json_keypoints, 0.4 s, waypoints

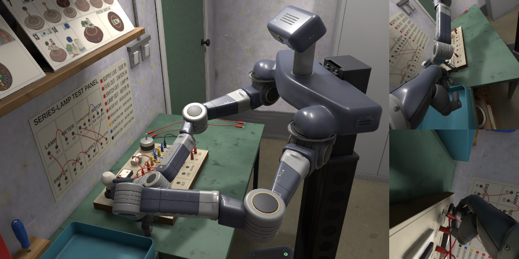R 667 -38 62, 15 -83 -54, 98 18 1, 0, tips 16 37 106, 19 56 108, 6 45 62, -10 43 56, -22 42 51. L 554 259 159, 0 0 -100, 8 100 0, 10, tips 18 -30 106, 18 -65 108, 6 -44 75, -10 -40 66, -21 -39 59. Base. Camera 475 969 874, -8 -86 -50, -99 12 -5
{"right": {"points": [648.4, 61.4, 126.8, 657.1, -39.6, 61.8, 676.8, -36.0, 62.0], "thumb": [15.8, 36.6, 105.7], "index": [19.3, 56.4, 108.5], "middle": [6.4, 45.1, 62.5], "ring": [-9.9, 43.0, 55.7], "little": [-22.0, 42.0, 51.1]}, "left": {"points": [554.1, 259.4, 279.0, 555.1, 274.0, 158.9, 552.7, 244.5, 159.0], "thumb": [17.8, -29.8, 106.1], "index": [17.7, -64.9, 107.6], "middle": [5.9, -43.9, 74.5], "ring": [-9.7, -39.9, 66.1], "little": [-21.3, -38.7, 59.2]}, "base": [0.0, 0.0, 0.000]}

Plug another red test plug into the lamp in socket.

{"right": {"points": [642.3, 65.4, 127.7, 655.8, -32.6, 59.0, 675.2, -27.8, 58.9], "thumb": [18.7, 50.1, 98.2], "index": [21.3, 43.4, 100.0], "middle": [6.4, 45.1, 62.4], "ring": [-10.1, 42.8, 55.6], "little": [-21.5, 41.6, 51.1]}, "left": {"points": [554.6, 259.8, 278.6, 555.6, 274.5, 158.6, 553.1, 244.7, 158.6], "thumb": [17.6, -28.8, 106.2], "index": [17.7, -64.8, 107.5], "middle": [5.6, -43.4, 75.2], "ring": [-9.7, -40.0, 66.2], "little": [-20.9, -39.2, 58.8]}, "base": [-0.3, -0.1, 0.000]}
